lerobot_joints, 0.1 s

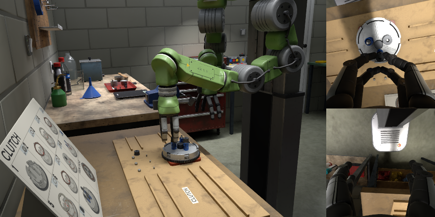R joints -48 -50 17 148 114 155 72, 149 -120 56, 0 0 -100, 0 100 0, 126, tips 18 -74 147, 18 74 147, -18 74 147, -18 -74 147. L joints -3 -22 80 52 57 -144 -46, 476 177 88, 0 0 -100, 28 96 0, 11, tips 20 12 146, 18 -16 146, -18 -5 143, -18 5 143. Torso joints 733. Base. Camera 820 993 430, -36 -90 -26, -92 38 -4
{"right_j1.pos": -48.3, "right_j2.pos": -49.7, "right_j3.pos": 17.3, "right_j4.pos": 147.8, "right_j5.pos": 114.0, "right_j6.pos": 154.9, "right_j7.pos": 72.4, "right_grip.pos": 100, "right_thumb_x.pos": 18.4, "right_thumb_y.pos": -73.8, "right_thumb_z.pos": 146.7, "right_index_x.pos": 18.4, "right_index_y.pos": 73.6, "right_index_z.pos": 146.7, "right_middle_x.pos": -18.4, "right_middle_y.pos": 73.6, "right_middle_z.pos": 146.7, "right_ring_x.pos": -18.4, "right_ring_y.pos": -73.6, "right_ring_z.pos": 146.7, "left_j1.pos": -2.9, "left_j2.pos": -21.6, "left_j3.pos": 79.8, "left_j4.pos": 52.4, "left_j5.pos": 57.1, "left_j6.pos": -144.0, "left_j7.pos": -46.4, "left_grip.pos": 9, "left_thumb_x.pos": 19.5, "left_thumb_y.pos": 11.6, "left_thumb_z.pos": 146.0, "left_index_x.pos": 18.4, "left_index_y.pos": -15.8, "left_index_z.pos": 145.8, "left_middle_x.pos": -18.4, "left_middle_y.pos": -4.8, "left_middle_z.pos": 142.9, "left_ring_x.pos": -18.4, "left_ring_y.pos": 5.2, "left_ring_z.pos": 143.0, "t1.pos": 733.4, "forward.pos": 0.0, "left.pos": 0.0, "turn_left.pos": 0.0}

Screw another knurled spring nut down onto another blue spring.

{"right_j1.pos": -48.1, "right_j2.pos": -49.7, "right_j3.pos": 17.4, "right_j4.pos": 147.7, "right_j5.pos": 114.1, "right_j6.pos": 154.8, "right_j7.pos": 72.2, "right_grip.pos": 100, "right_thumb_x.pos": 18.4, "right_thumb_y.pos": -73.8, "right_thumb_z.pos": 146.7, "right_index_x.pos": 18.4, "right_index_y.pos": 73.6, "right_index_z.pos": 146.7, "right_middle_x.pos": -18.4, "right_middle_y.pos": 73.6, "right_middle_z.pos": 146.7, "right_ring_x.pos": -18.4, "right_ring_y.pos": -73.6, "right_ring_z.pos": 146.7, "left_j1.pos": -3.4, "left_j2.pos": -20.9, "left_j3.pos": 78.8, "left_j4.pos": 53.1, "left_j5.pos": 57.8, "left_j6.pos": -145.0, "left_j7.pos": -52.2, "left_grip.pos": 0, "left_thumb_x.pos": 18.5, "left_thumb_y.pos": -10.9, "left_thumb_z.pos": 134.3, "left_index_x.pos": 18.4, "left_index_y.pos": 15.0, "left_index_z.pos": 128.5, "left_middle_x.pos": -18.4, "left_middle_y.pos": 18.3, "left_middle_z.pos": 128.9, "left_ring_x.pos": -18.4, "left_ring_y.pos": -17.9, "left_ring_z.pos": 128.9, "t1.pos": 733.4, "forward.pos": 0.0, "left.pos": 0.0, "turn_left.pos": 0.0}
